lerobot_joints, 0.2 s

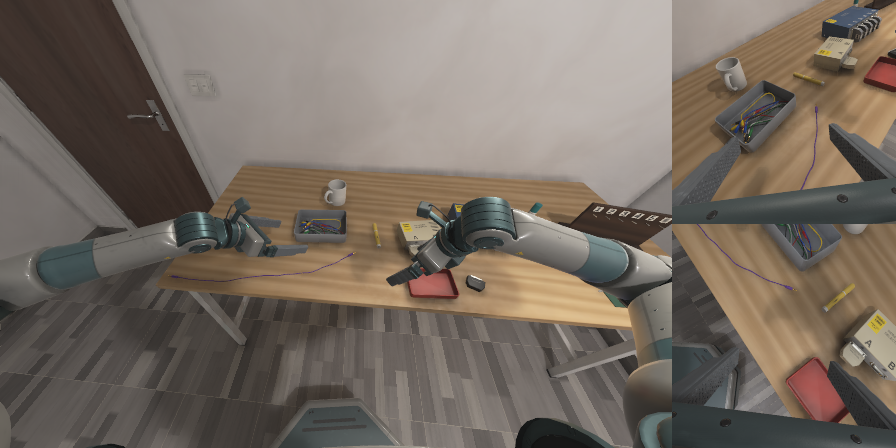R joints 54 56 -57 143 -117 91 36, 471 -212 170, 32 21 -92, 64 -76 6, 128. L joints 63 56 -79 126 -132 43 30, 592 118 167, 50 -59 -63, -76 -65 0, 128. Torso joints 705. Base. Camera 136 -4 673, 70 -3 -71, -4 -100 0
{"right_j1.pos": 54.0, "right_j2.pos": 55.7, "right_j3.pos": -56.7, "right_j4.pos": 142.6, "right_j5.pos": -116.8, "right_j6.pos": 90.8, "right_j7.pos": 36.2, "right_grip.pos": 100, "left_j1.pos": 63.0, "left_j2.pos": 55.5, "left_j3.pos": -78.9, "left_j4.pos": 126.5, "left_j5.pos": -131.8, "left_j6.pos": 42.9, "left_j7.pos": 29.8, "left_grip.pos": 100, "t1.pos": 705.2, "forward.pos": 0.0, "left.pos": 0.0, "turn_left.pos": 0.0}

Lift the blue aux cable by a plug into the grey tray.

{"done": true}
